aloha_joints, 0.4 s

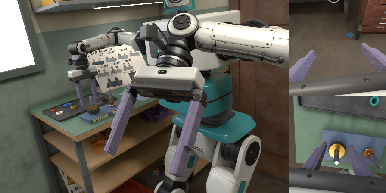R joints 67 101 -66 125 -86 88 -71, 297 -439 82, 0 0 -100, -99 -11 0, 60. L joints 83 67 -68 131 -127 93 -106, 511 319 210, 69 20 -69, 29 -96 0, 128. Torso joints 323. Base. Camera 687 615 429, -53 -78 -31, -79 59 -14
[1.451, 1.171, -1.191, 2.282, -2.219, 1.617, -1.847, 1.00, 1.163, 1.757, -1.160, 2.183, -1.504, 1.535, -1.242, 0.47, 0.323, 0.000, 0.000, 0.000]

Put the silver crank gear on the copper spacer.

[1.452, 1.171, -1.191, 2.282, -2.219, 1.617, -1.847, 1.00, 1.142, 1.905, -1.196, 2.077, -1.473, 1.475, -1.489, 0.47, 0.323, 0.000, 0.000, 0.000]
